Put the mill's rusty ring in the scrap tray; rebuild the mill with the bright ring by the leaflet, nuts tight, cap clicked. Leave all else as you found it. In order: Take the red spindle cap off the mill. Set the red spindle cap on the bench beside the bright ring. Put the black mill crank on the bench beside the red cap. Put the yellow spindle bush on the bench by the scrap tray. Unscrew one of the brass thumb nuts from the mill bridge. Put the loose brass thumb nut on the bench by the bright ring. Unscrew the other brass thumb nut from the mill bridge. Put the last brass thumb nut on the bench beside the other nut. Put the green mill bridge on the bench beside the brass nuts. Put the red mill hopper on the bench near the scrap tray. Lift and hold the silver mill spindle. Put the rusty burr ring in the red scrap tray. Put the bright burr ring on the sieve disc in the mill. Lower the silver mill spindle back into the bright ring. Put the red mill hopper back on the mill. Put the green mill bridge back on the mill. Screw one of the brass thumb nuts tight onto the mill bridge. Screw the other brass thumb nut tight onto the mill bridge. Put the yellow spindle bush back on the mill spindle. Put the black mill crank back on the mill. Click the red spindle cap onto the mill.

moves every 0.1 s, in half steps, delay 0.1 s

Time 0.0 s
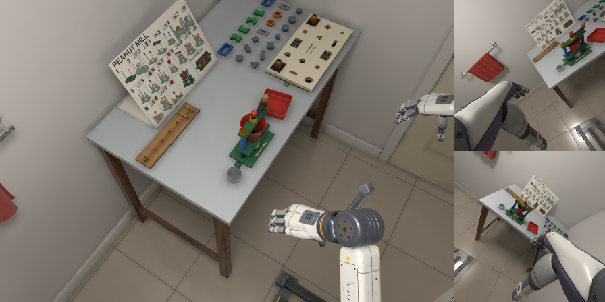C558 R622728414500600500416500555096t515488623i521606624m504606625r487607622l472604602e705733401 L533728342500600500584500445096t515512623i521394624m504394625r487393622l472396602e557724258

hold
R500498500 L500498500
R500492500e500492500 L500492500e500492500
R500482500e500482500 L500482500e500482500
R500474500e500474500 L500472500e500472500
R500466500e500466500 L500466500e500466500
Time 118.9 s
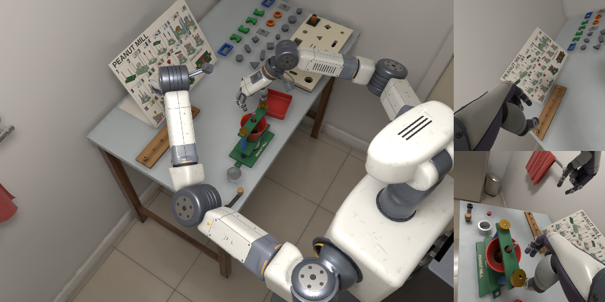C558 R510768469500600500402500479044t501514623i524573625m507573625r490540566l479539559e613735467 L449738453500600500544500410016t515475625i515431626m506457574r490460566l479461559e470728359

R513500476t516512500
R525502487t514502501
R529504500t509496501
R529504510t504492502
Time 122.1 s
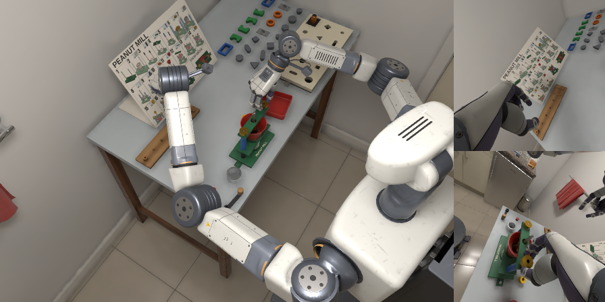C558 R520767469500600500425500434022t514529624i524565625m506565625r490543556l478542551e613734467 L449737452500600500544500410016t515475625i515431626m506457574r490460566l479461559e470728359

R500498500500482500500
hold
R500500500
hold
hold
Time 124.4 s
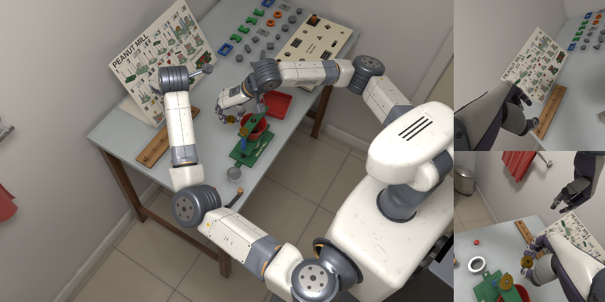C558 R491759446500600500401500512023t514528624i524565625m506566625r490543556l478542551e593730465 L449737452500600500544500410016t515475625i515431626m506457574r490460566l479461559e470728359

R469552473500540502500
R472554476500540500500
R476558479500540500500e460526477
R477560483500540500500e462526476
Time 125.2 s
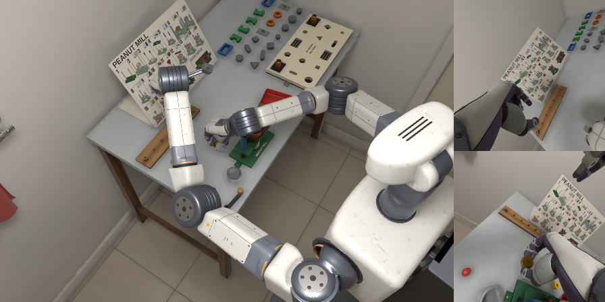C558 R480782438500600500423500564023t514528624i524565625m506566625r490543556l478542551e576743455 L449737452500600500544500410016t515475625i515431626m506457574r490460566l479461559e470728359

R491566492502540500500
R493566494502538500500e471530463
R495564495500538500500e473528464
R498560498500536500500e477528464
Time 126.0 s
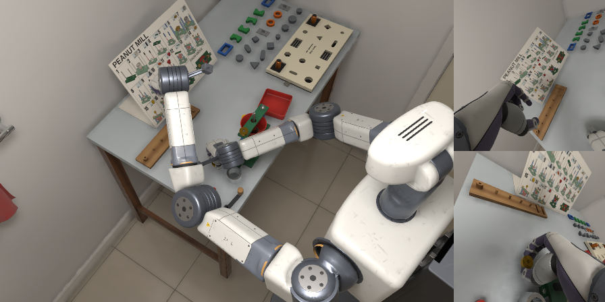C558 R478807436500600500463500593023t514528624i524565625m506566625r490543556l478542551e566755441 L449737452500600500544500410016t515475625i515431626m506457574r490460566l479461559e470728359

R500504500
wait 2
Rt501509498i499495499m500496499
R500498500t501500500i500499500m500499500
Rt500498500i500502500m500502500
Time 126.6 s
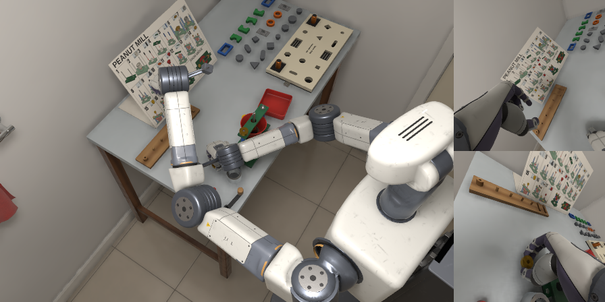C558 R478809436500600500462500593024t514527625i524566625m506566625r490543556l478542551e566756441 L449737452500600500544500410016t515475625i515431626m506457574r490460566l479461559e470728359

R500494500t500496500i500504500m500504500
R500474500500502500500t500493500i500508500m500508500r500499502l500499501
R502450500t500494500i500506500m500506500r500496503l500500503
R502422500500504500500t501497500i500503500m500503500r500499505l500499504
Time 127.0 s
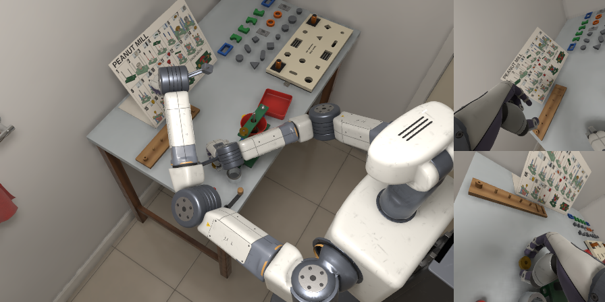C558 R478806436500600500463500593036t514521625i524572626m506572625r490542557l478541552e566755441 L449737452500600500544500410016t515475625i515431626m506457574r490460566l479461559e470728359

R505404503500508500500r500499503l501497504e488460518
R511394504500510500500t500501500r500501505l501498505e488454520
R517396506500510498500e494456521
R527396508500508498500r500501503e499448526
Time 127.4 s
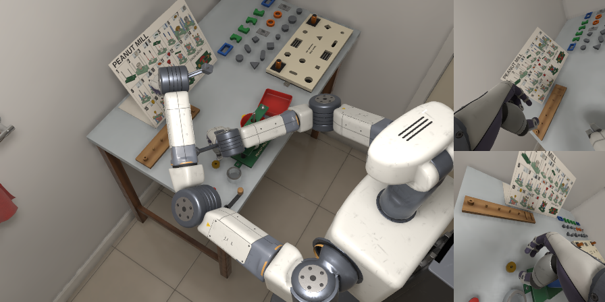C558 R480786436499600500468500595039t515520625i524573625m506574625r490541563l478539558e565748445 L449737452500600500544500410016t515475625i515431626m506457574r490460566l479461559e470728359

R537400510500508500500r500500502l500500501e508424540
R550408517500508500500e524406552
R563424519500508498500r500499501e536404552
R575448522500510498500r500499501e551420549
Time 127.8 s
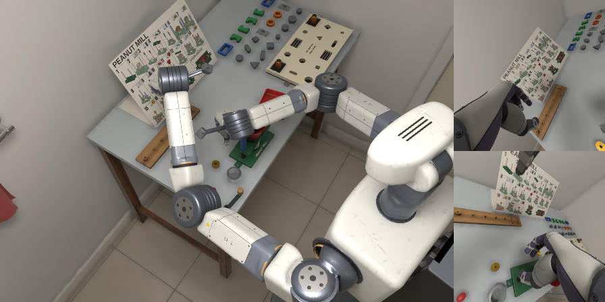C558 R488766439499600500474499597038t515520625i524573625m506574625r490541565l478539559e566734452 L449737452500600500544500410016t515475625i515431626m506457574r490460566l479461559e470728359

R577476522498508500500e560442543
R557508518498506500500e551462531
R534532511e531480517
R513542505498502498500e513488507
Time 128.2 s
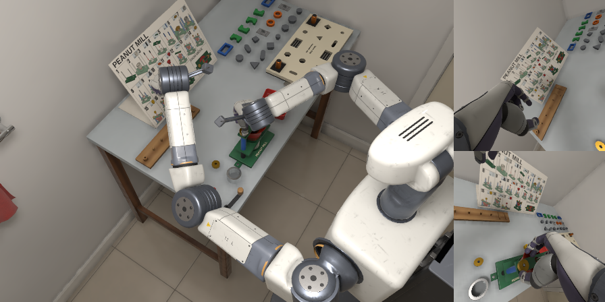C558 R502763443499600500479499598038t515520625i524573625m506574625r490540566l478539559e577721461 L449737452500600500544500410016t515475625i515431626m506457574r490460566l479461559e470728359

R502536502e504486503
R498520500e496486499
hold
R502500500
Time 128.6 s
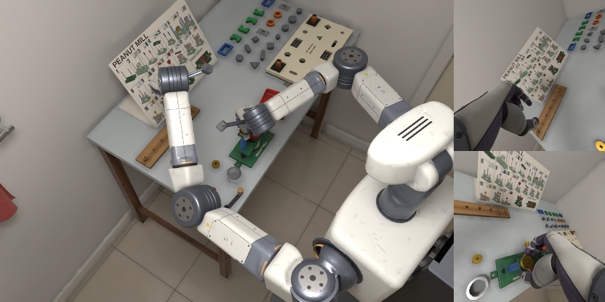C558 R502769443500600500479500598038t515520625i524573625m506574625r490540566l478539559e579718462 L449737452500600500544500410016t515475625i515431626m506457574r490460566l479461559e470728359

Rt500507500i500494500m500494500
Rt500512500i500488500m500488500
Rt500504500i500496500m500497500
Rt501509498i499496499m500497499r500500499l501500499
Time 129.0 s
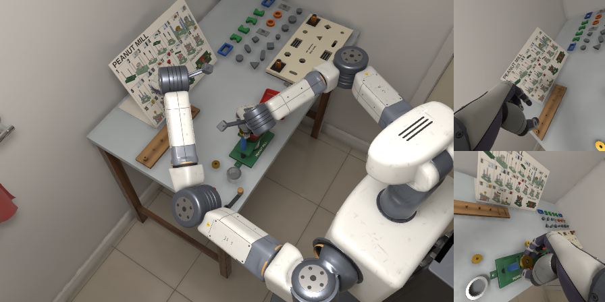C558 R503769443500600500479500598025t514527625i524567626m506566626r490540566l478539559e579718462 L449737452500600500544500410016t515475625i515431626m506457574r490460566l479461559e470728359

Rt502521493i498492497m500493496r500500497l501501498
Rt504530488i498486495m499487494l501500497
Rt504529488i498485495r500500497l501500497
Rt504530488i498484495m500486495r500500497l500500498
Rm500487495r500500497l500500498
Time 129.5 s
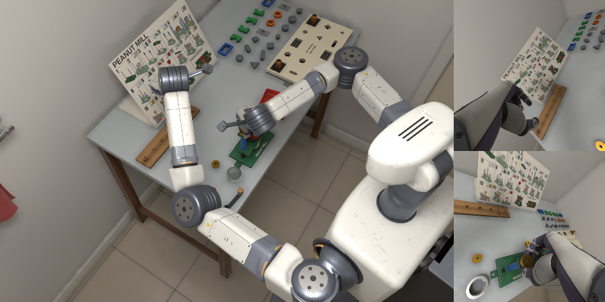C558 R503769443500600500479500598022t514529624i524567625m505565624r490540563l479539556e579718462 L449737452500600500544500410016t515475625i515431626m506457574r490460566l479461559e470728359

Rr500500497l500501498
hold
Rr500501497l500501498
R498500502502492500500
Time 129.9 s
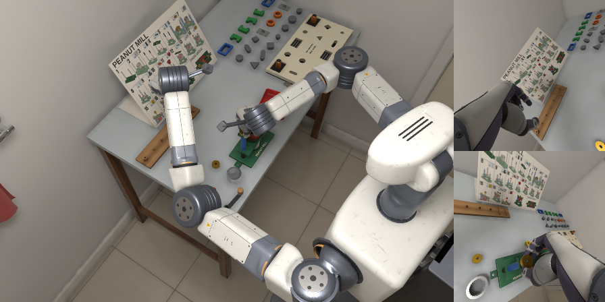C558 R503769443500600500479500598022t514529624i524566625m505565624r490540559l479540553e579718462 L449737452500600500544500410016t515475625i515431626m506457574r490460566l479461559e470728359

R498500502502478500500
R500498502500460500500r499501499l500501499
R500498502500442500500
R498500500500432500500e559492521
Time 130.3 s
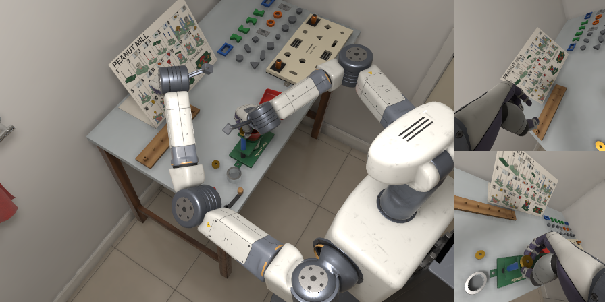C558 R503769443500600500460500592022t515529624i524566625m505565624r490541557l478541552e582717464 L449737452500600500544500410016t515475625i515431626m506457574r490460566l479461559e470728359

R498498500500428502500r500501499l500500499
R498498500500426502500
R498500500500426500500t503527490i498486496m500490496r500501499e559496512
R498498500500426500500t502522492i498488496m501492497r500501499
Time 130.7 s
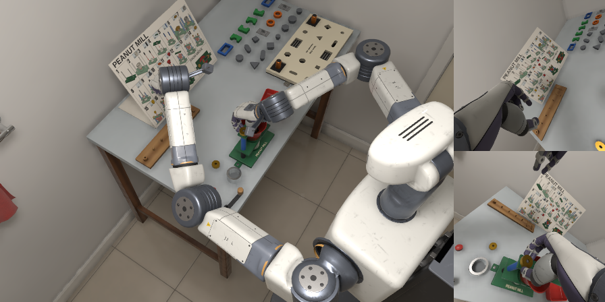C558 R503769443500600500420500560022t515529624i524566625m505565624r490542556l478542551e595716468 L449737453500600500544500410016t515475625i515431626m506457574r490460566l479461559e470728359

R498498500500426500500t502521493i498488497
R498500498500426502500
R498498498500428502500
R498498498498434502500t501511497i499494498m500496498
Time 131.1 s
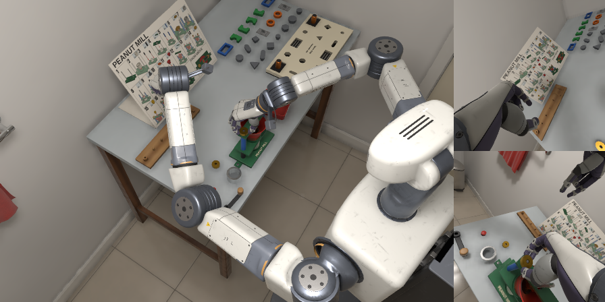C558 R503769443500600500401500512022t514528624i524566625m506565625r490543555l478542551e604716469 L449737453500600500544500410016t515475625i515431626m506457574r490460566l479461559e470727359

R498498498500448500500t501500500i500500499m500499500
R493500496500466500500t500498500i500502500m500502500e490494500
R481504494t500497500i500504500m500504500e478496497
R476504497t500494499i500507500m500508500r500499502l500499501
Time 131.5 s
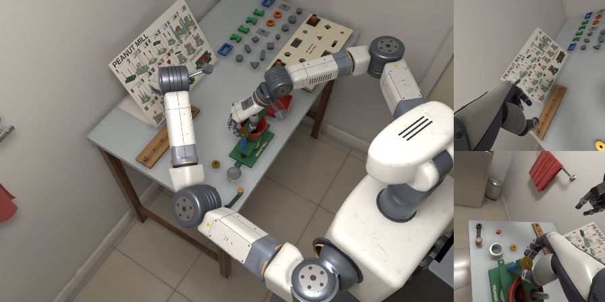C558 R502769443500600500402500480029t514523625i524567625m506567625r490543555l478542551e605715469 L449738452500600500544500410016t515475625i515431626m506457574r490460566l479461559e470728359

R479504504t501497499i500505500m500505500r500498506l501498505
R480506508t501503499m500503500r500499504l501499504
R476502507t500507499r500497504l501498504
R473502503t499511499r500498504l500499504
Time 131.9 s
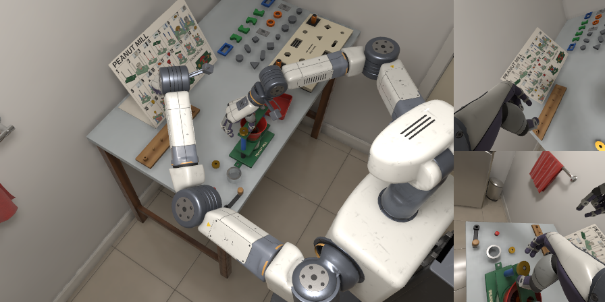C558 R498769443500600499402500480048t516510624i524573625m506573625r490541560l478540555e601716469 L449737452500600500544500410016t515475625i515431626m506457574r490460566l479461559e470727358

R471502494t500515499
R472502486t502519499l500501503
R478502477t506522499r500501502l501500502
R489500473t511522499
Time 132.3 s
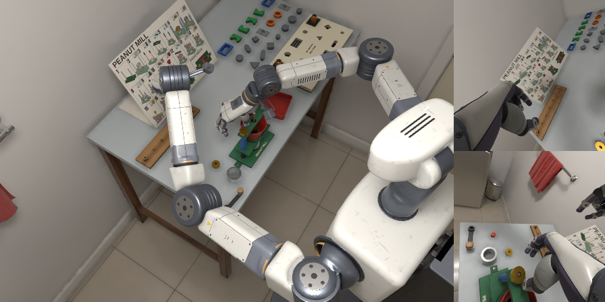C558 R494769444500600500402500479045t505513623i524573625m506573625r490539564l478539559e597716468 L449737453500600500544500410016t515475625i515431626m506457574r490460566l479461559e470727359

R504500472t515515499
R518502481t512505500
R526502495t504496501r500500501
R526502503t498490502
